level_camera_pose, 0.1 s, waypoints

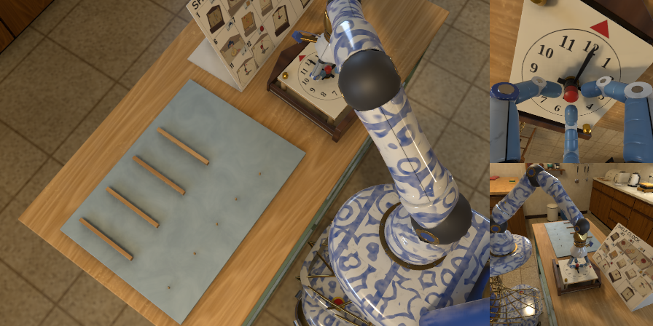R 188 1112 682, 0 100 0, 71 0 71, 29, tips 0 -22 132, 20 11 132, -20 11 132. Base. Camera 1213, -2 93 36, 100 3 0
R547778420500600500571500571029t500500500i500500500m500500500 B500500500

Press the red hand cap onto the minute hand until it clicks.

R547778420501600501571499571029
